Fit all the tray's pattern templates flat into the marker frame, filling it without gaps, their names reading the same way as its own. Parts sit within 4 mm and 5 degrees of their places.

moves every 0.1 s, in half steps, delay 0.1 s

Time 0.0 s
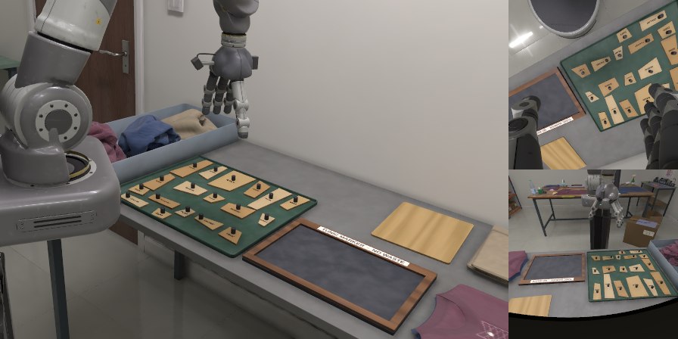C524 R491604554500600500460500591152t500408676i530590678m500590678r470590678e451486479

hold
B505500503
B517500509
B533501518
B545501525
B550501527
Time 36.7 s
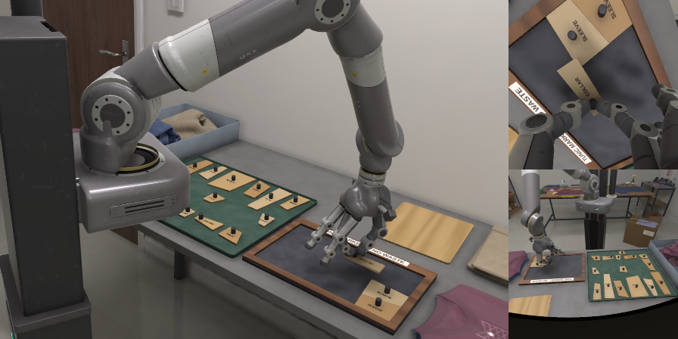C524 R576665510497600499405497470007t500483675i530594677m500514678r470608670e529521468

R554510474t500509496m500485494e520536469
R535520483t500506498m500491497e519536474
R521526489t500507498m500489496
R510524495t500504498m500492497
R503518500i500501500
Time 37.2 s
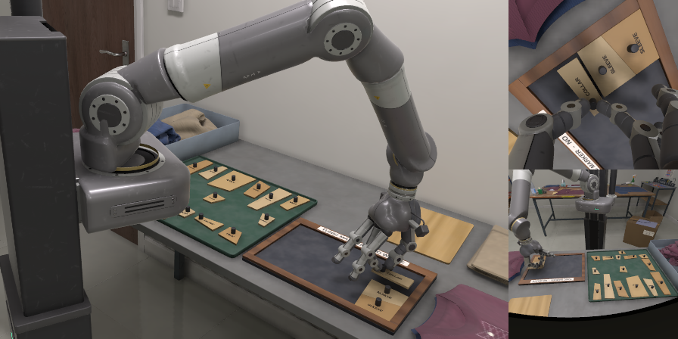C524 R589669503497600499405497470008t500483675i530594677m500514678r470608670e535531462

Rt500505498
hold
hold
R499502499500498500500
R499506499
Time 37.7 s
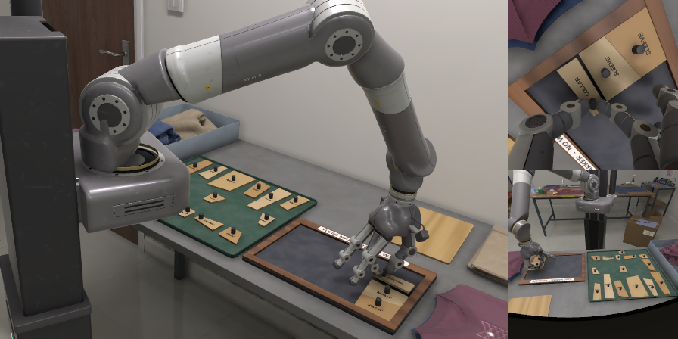C524 R590672503498600499405497470008t500483675i530595676m500514678r470608670e535533462

R497510500
R497510500
R500508497
R501506496
R501504496
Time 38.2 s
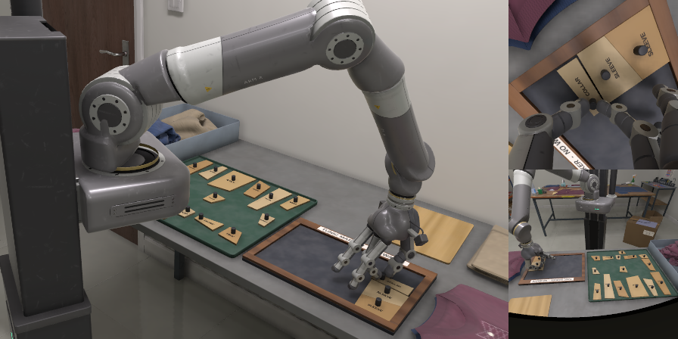C524 R589674502497600499405497469008t500483675i530595677m500514678r470608670e536534462

R500502494
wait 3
Rt500503499m500496499
Rt500499500m500499500
Rt500498500m500502500
Rt500497500m500503500
Rt500496500m500504500
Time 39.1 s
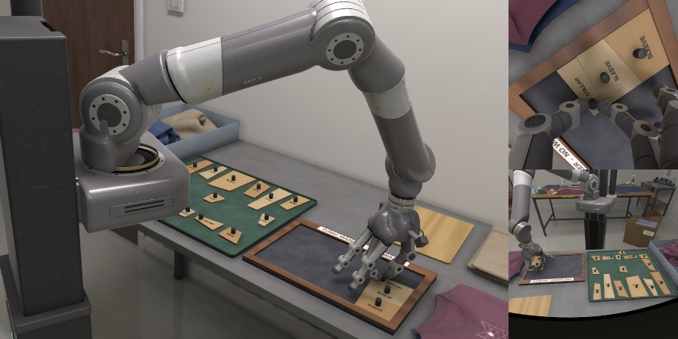C524 R589674502498600499405497469012t500481675i530595677m500516678r470608670e536534461

Rt500495500i500508496m500505500r500505497
Rt500494501i500517491r500509494
Rt500494501i500517490
Rt500495501i500516490r500506495
Rt500499500i500512491r500508493
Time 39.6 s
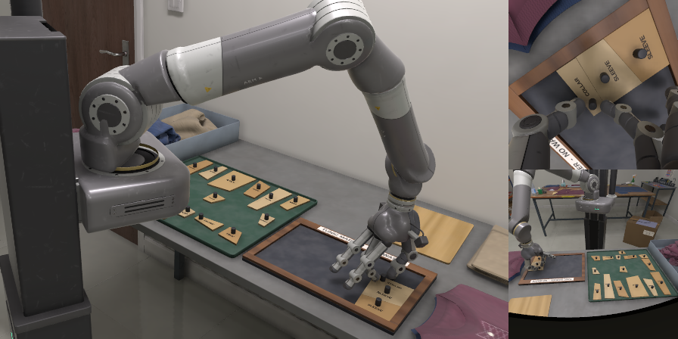C524 R589675502498600499405497469022t500475676i530611668m500521678r470615665e536534461

R500492500t500501500i500511491r500509493
R500482500t500502500
R497474503i500504496
R489470506500502500500i500502498
R472474515500506500500r500501499
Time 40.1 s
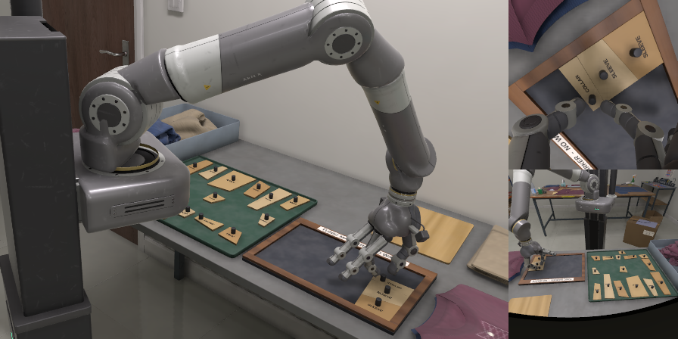C524 R589670502498600499405498470022t500476676i530624658m500521678r470624658e534530461

R453486527500512500500
R435494541500516500500
R420498549500516500500
R412500552500516500500
R410500553499514501500
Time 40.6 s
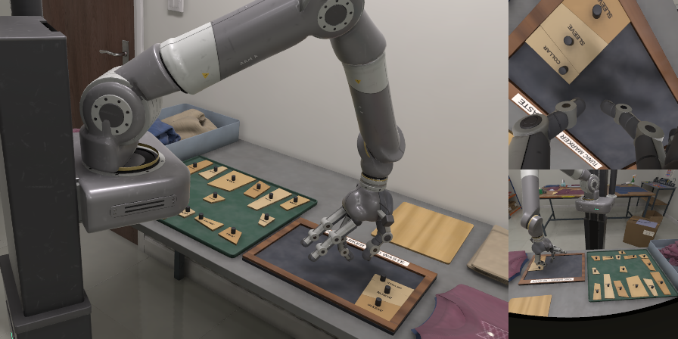C524 R570668513498600500401498483022t500476676i530624657m500521678r470625657e529521469

R410500553499514501500
R410500553501516501500
R410498553501516501500
R412498552500514500500
R410500553499514501500
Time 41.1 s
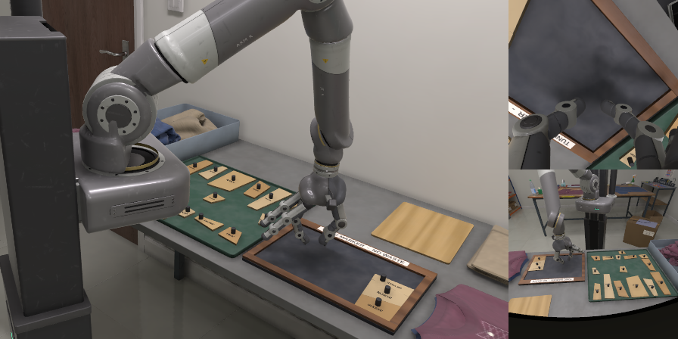C524 R547667526498600500400498497022t500476676i530624657m500521678r470625657e523514481

R410500553499516501500
R412500552500516500500
R412500552501516501500
R410500553501516501500
R410500553500514500500
